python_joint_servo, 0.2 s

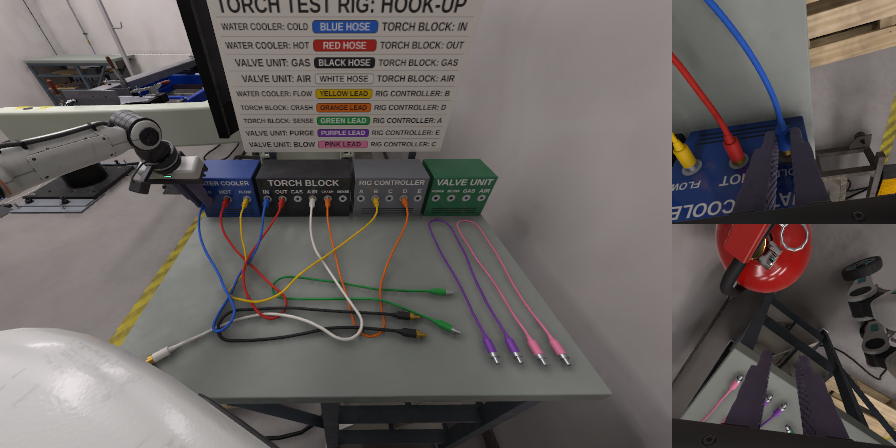R joints 126 88 -104 125 107 -96 -18, 338 -342 181, 11 17 -98, -85 53 0, 27. L joints 80 87 -82 84 80 -67 27, 473 632 79, 35 18 -92, -47 89 0, 14. Torso joints 366. Base. Head 28 41. Camera 144 38 484, 67 35 -65, 46 -89 0
right.servo_j([2.199, 1.537, -1.822, 2.188, 1.874, -1.671, -0.310])
right.gripper.move(0.027)
left.servo_j([1.402, 1.522, -1.437, 1.469, 1.388, -1.168, 0.471])
left.gripper.move(0.014)
torso.move(0.366)
base.move(0.000, 0.000, 0.000)
head.move(0.480, 0.710)

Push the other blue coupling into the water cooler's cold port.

right.servo_j([2.198, 1.527, -1.824, 2.184, 1.874, -1.668, -0.306])
left.servo_j([1.398, 1.493, -1.438, 1.422, 1.392, -1.154, 0.450])
left.gripper.move(0.000)
